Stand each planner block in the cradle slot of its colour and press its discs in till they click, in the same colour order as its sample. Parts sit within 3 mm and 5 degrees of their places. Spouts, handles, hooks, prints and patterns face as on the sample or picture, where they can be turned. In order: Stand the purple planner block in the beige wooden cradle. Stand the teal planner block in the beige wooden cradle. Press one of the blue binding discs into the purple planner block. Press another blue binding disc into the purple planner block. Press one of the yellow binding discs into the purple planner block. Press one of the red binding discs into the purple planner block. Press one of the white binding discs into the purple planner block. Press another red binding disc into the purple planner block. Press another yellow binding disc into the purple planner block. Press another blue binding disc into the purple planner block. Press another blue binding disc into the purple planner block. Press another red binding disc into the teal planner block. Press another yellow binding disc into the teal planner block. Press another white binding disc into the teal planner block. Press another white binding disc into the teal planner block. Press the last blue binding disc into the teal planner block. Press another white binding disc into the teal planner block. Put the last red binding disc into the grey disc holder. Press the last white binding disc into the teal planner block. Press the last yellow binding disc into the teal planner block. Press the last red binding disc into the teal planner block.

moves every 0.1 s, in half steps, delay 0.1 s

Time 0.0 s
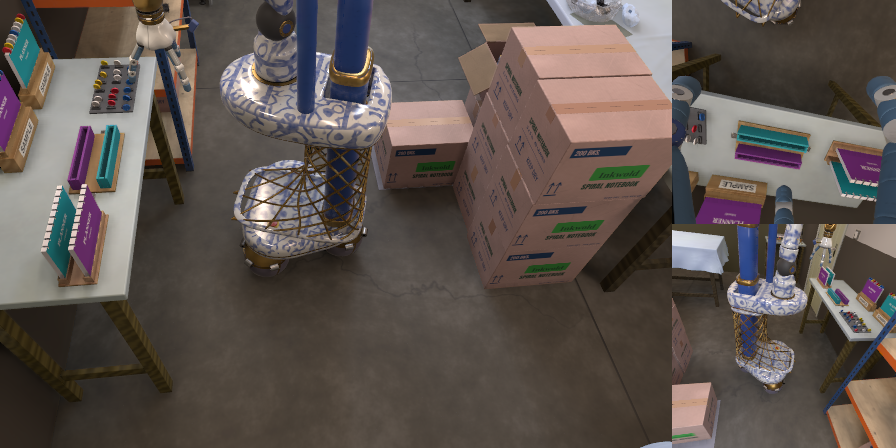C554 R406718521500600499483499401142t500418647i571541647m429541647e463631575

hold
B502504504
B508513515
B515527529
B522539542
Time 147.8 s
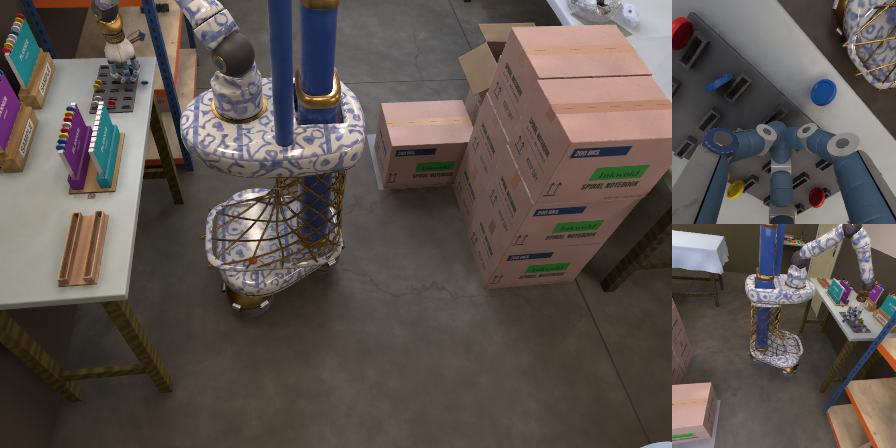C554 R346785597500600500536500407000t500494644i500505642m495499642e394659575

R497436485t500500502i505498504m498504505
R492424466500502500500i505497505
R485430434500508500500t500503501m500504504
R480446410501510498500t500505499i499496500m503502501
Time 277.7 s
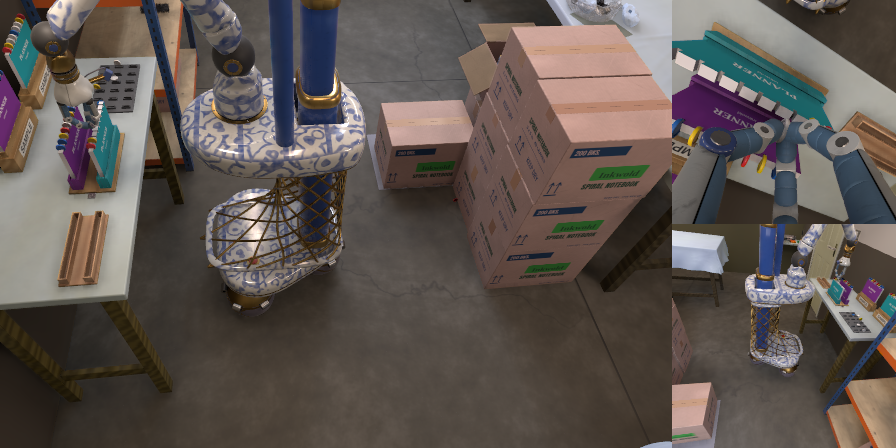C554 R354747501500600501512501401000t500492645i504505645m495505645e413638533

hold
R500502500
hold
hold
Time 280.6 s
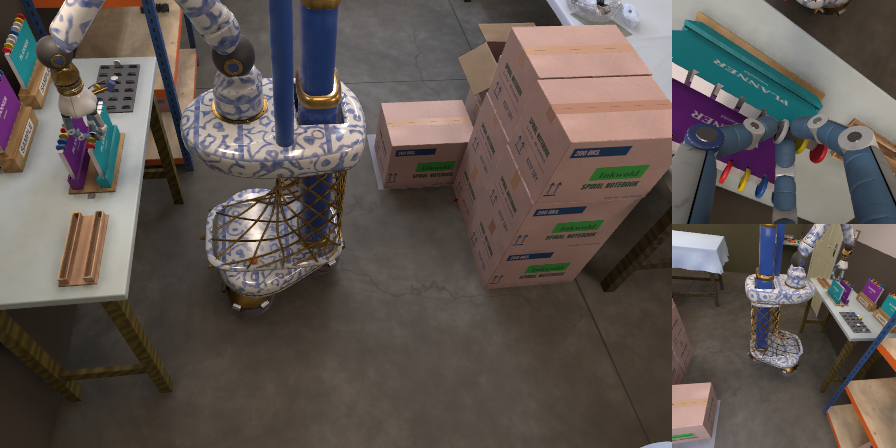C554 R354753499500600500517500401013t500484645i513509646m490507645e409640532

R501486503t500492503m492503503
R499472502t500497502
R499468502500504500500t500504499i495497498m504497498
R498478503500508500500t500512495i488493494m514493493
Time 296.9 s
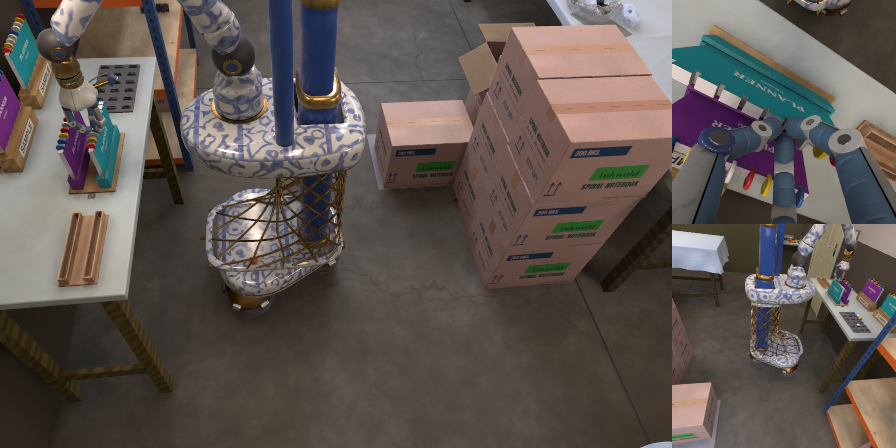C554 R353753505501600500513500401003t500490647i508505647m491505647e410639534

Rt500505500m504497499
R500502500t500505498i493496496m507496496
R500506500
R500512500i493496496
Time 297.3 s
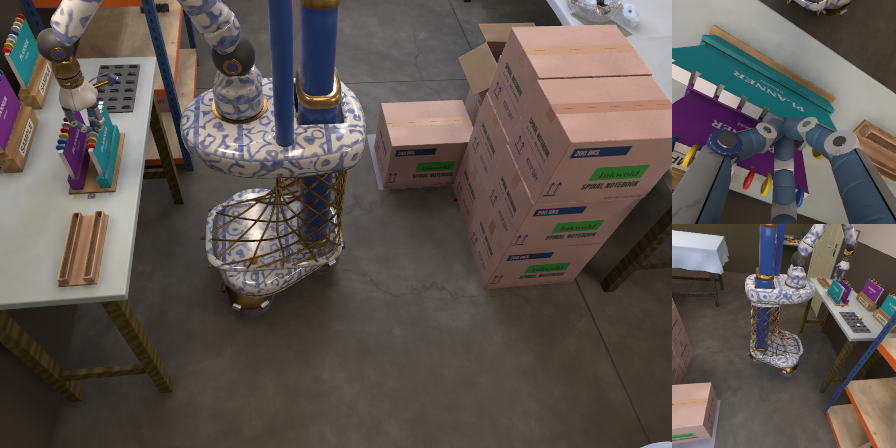C554 R353753505501600500513500401000t500493647i506504647m493504647e410639534

R500518500t500509495i487492493m513493493
R500522500t500521487i473484479m527485479
R500526500t500531477i463478463m537479463
R499528502t500531476i462478461m538479461
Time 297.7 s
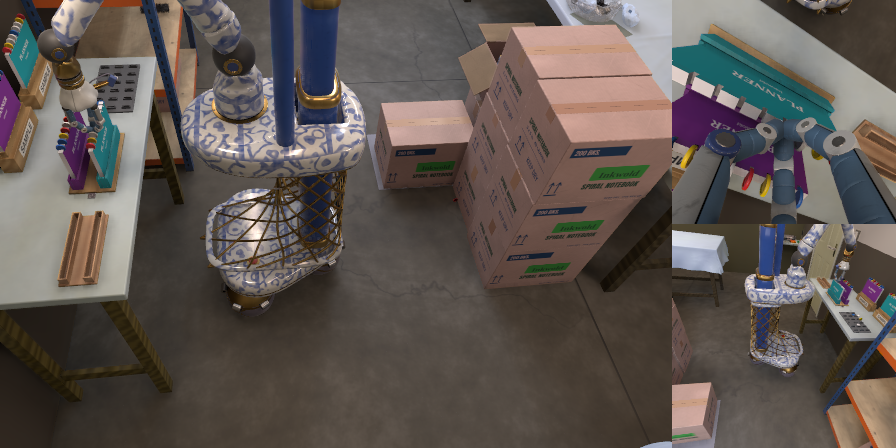C554 R353753505500600500513500401000t500494646i505503646m495503646e409639534

hold
Rm537479462
hold
hold
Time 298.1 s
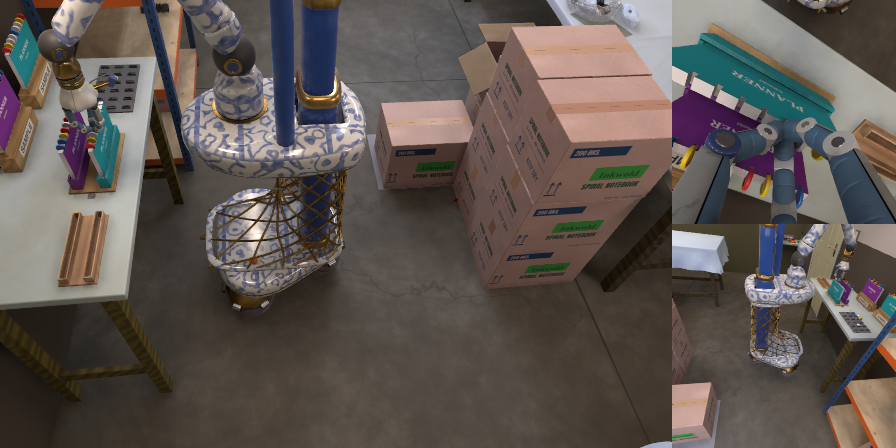C554 R353753505500600500513500401000t500494646i505503646m495503646e409640534

hold
R501518503
R501510503
R499502502
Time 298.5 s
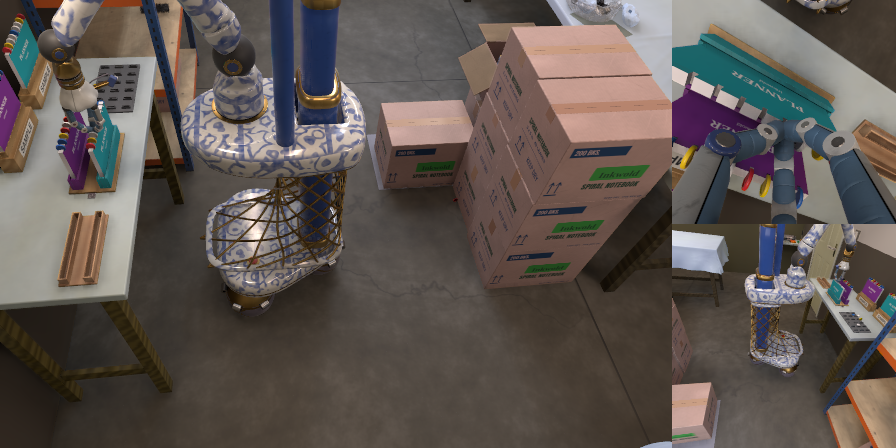C554 R353753505500600500513500401000t500494646i505503646m495503646e409640534

R499492502
R500484500
R501480498
R500488500
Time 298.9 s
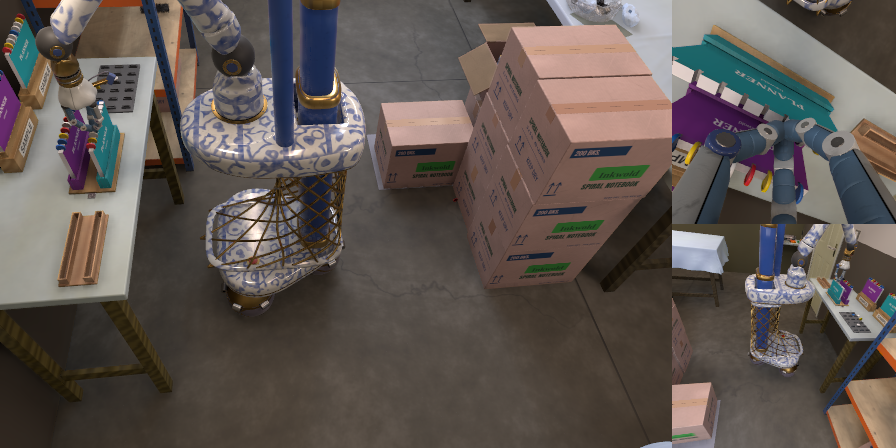C554 R353751505501600500513500401000t500494646i505503646m495503646e410639534

hold
R500500500
hold
Rt500525482i467482469m532481470
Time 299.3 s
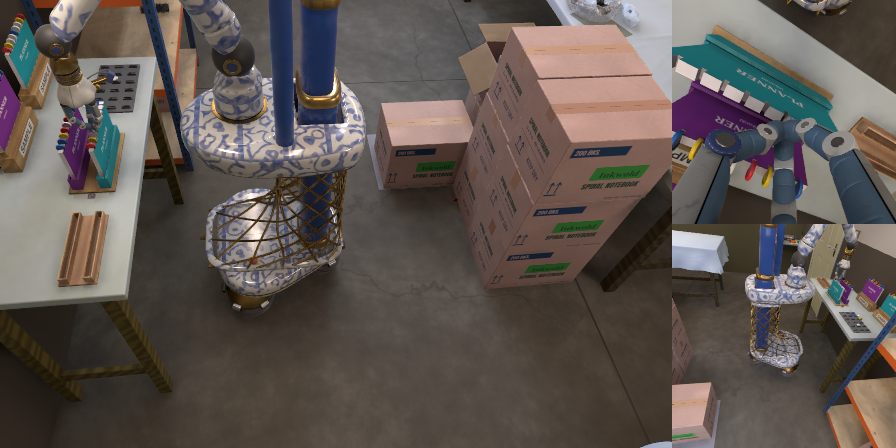C554 R353750505501600500513500401000t500494646i505503646m495503646e411639534

Rt500520487i473485478m525485478
R500496500t500513492i480490486m518489486
R500486500t500507495i489494492m510493492
R500484500500502500500t500501499i497498498m502497498
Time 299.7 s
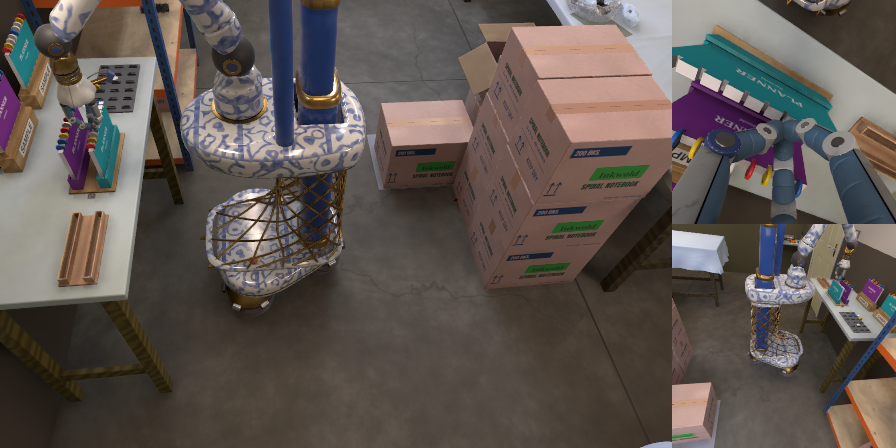C554 R353749505501600500513500401000t500493646i505503647m494503646e411639534

R500490500500506500500
R501496498499508502500t500502498
R501498498499510502500
hold
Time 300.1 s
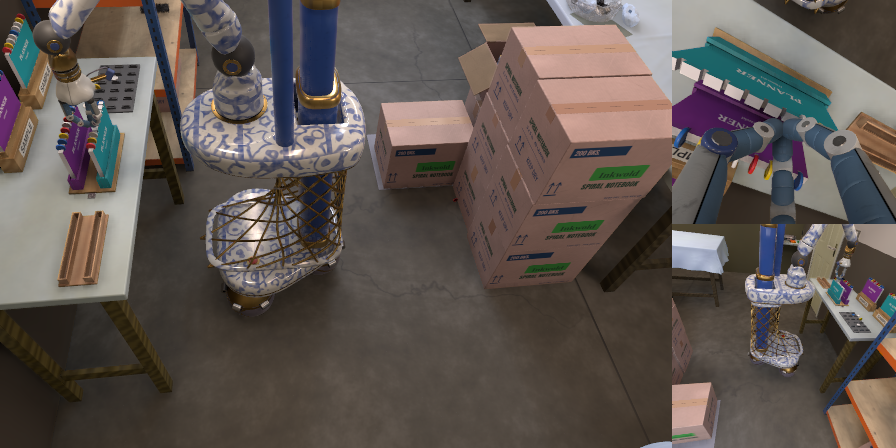C554 R353747505500600500508500400000t500491646i506503647m493502646e413638534

R500500500498504499500
hold
R502500501500500500500
Rt500498500i500501500m499501500
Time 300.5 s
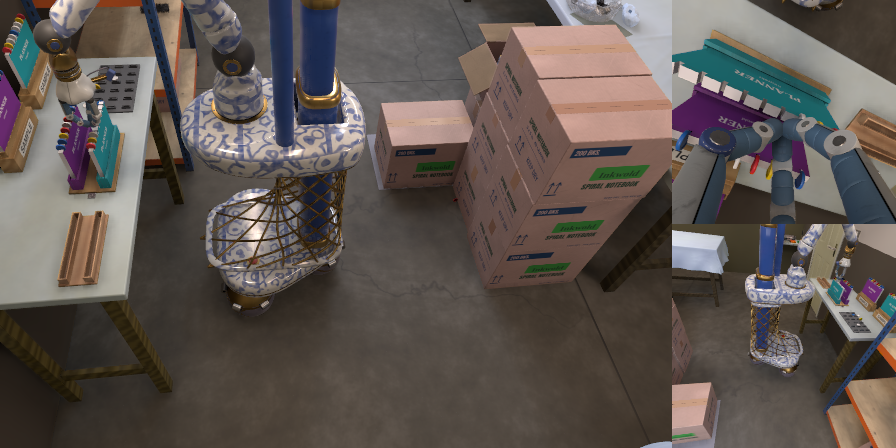C554 R353747505500600499506499400000t500491646i506503647m493502646e413638534

R500500500t500501500m501500500
Rt500501500
hold
R500500500504502500500t500502500i499500500
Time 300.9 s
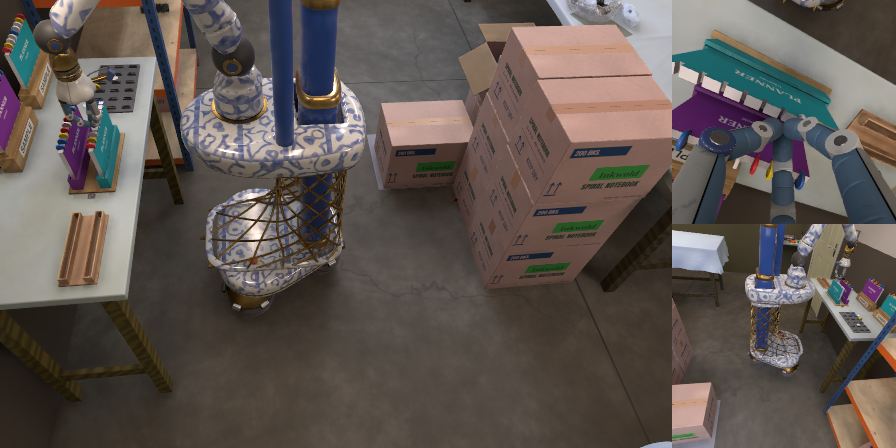C554 R354747505500600499506499400001t500490646i507504647m492503647e413638534

R499500497509502501500i498500500
R499500497512502502500t500503500i500501500
R499500497512504502500t500504500
R499500497512504502500t500505496i491496494m508495494
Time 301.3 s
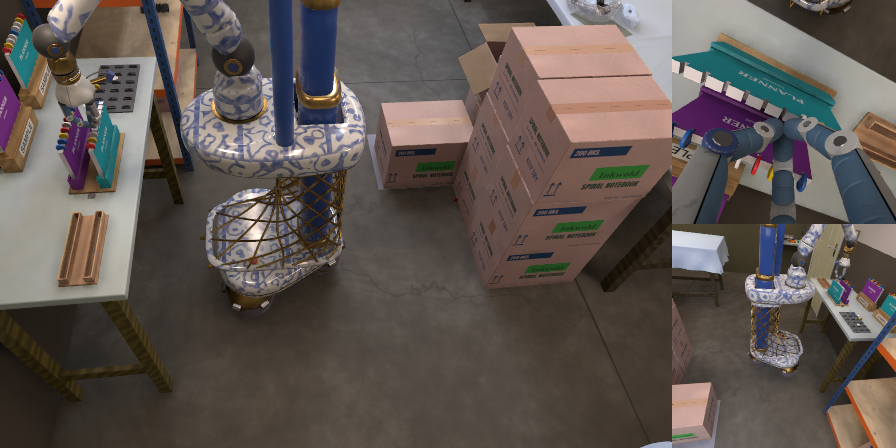C554 R353748504499600506504506400001t500491647i507504647m492503647e413638533

R499500497512502502500t500502498i494497497m504497497
R500500500511502502500
R500500500509502501500
hold
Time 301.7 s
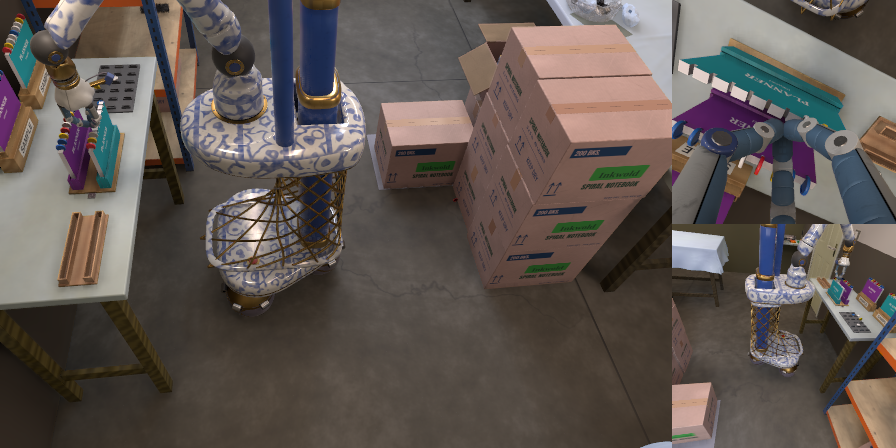C554 R353748504499599514502514401000t500492646i506504647m493503646e412639530

hold
hold
hold
R498498499502504501500m504498498
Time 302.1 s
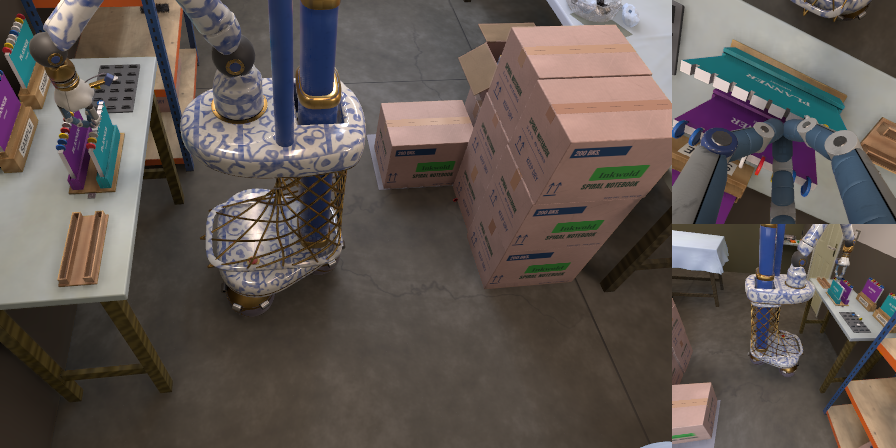C554 R353748504499599515502515401000t500492646i506504647m493503646e411639530

R498498499502508501500
R498498499500510500500
R497500501500510500500
R497500501500510500500
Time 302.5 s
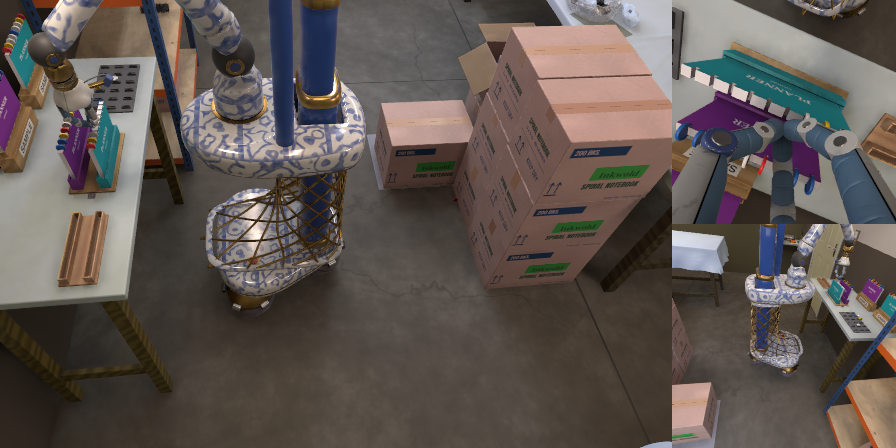C554 R353747504499599515496515401000t500492646i506504647m493503646e411639529

R496498500500510500500
Ri495498498
R500500500
Rm505498498
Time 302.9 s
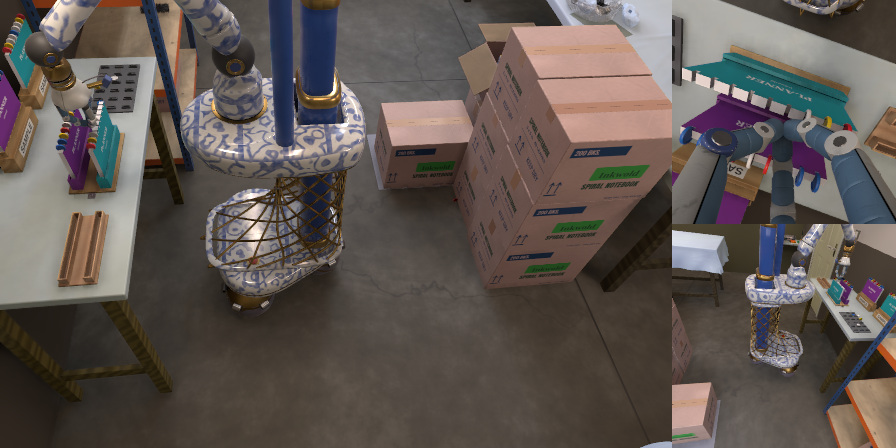C554 R352747504500599516491516402000t500492646i506504647m493503646e410640529

hold
hold
hold
hold
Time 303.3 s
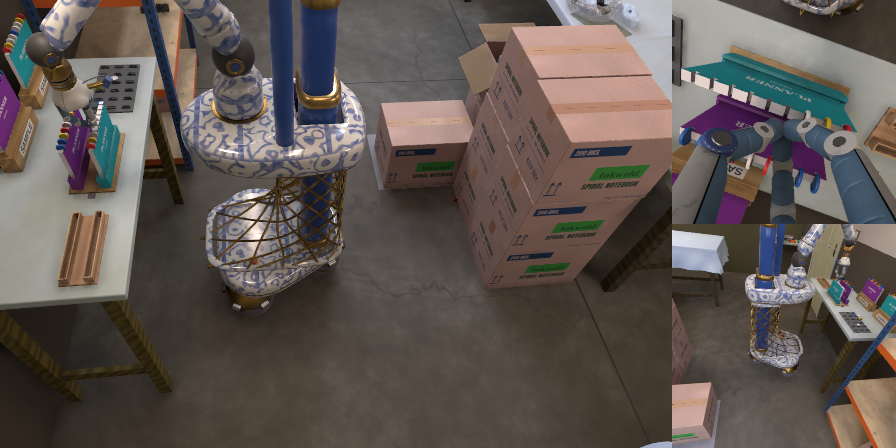C554 R352747504500599516491516402000t500491646i506504647m493503647e410640529

hold
hold
hold
hold
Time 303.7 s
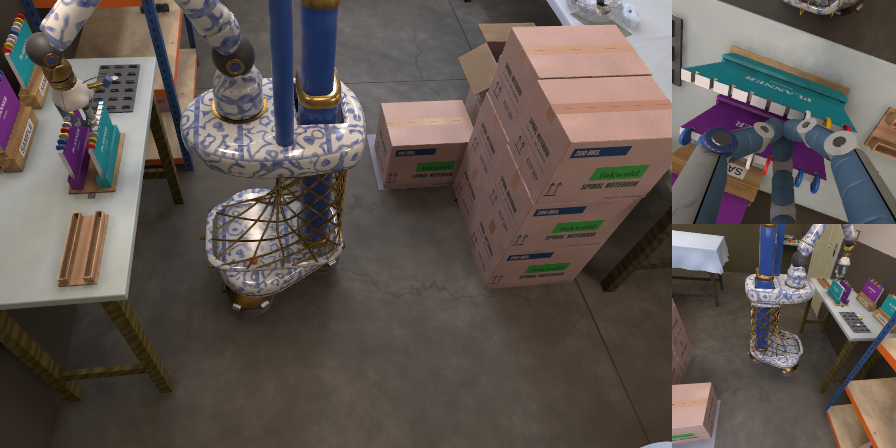C554 R352747504500599516491516402000t500491646i506504647m493503647e410640529

hold
hold
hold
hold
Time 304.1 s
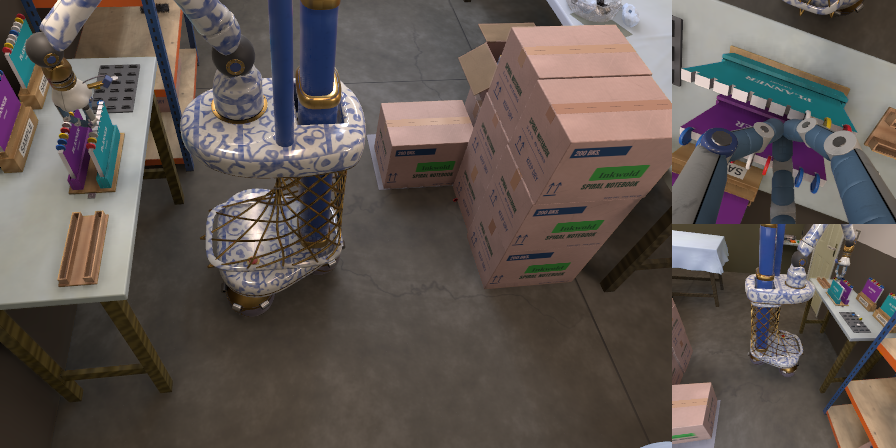C554 R352747504500599516491516402000t500491646i506504647m493503647e410640529

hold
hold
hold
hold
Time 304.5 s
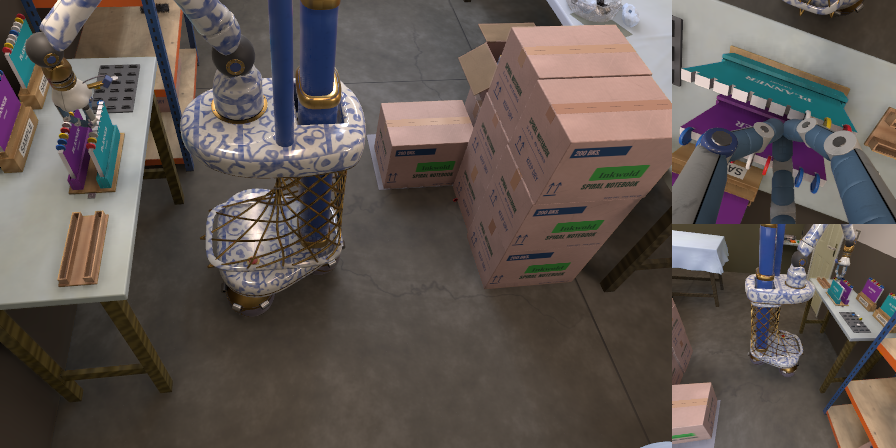C554 R352747504500599516491516402000t500491646i506504647m493503647e410640529

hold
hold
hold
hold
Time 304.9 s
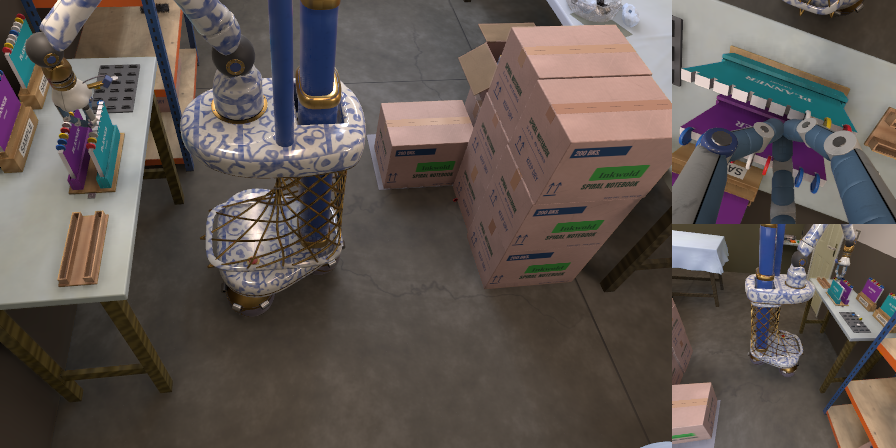C554 R352747504500599516491516402000t500491646i506504647m493503647e410640529

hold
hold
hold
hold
